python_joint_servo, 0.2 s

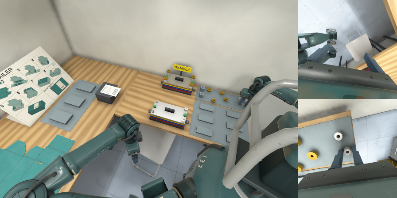R joints 81 87 -97 82 -88 75 -144, 371 -581 870, -1 0 -100, -65 -76 0, 29. L joints 118 62 -112 135 -79 83 -26, 320 221 998, 0 0 -100, 100 -10 0, 110. Torso joints 392. Base. Camera 67 263 1654, 58 -26 -77, -39 -92 2
right.servo_j([1.416, 1.516, -1.692, 1.436, -1.539, 1.302, -2.518])
right.gripper.move(0.029)
left.servo_j([2.063, 1.080, -1.954, 2.350, -1.372, 1.452, -0.454])
left.gripper.move(0.110)
torso.move(0.392)
base.move(0.000, 0.000, 0.000)

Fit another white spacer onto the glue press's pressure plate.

right.gripper.move(0.014)
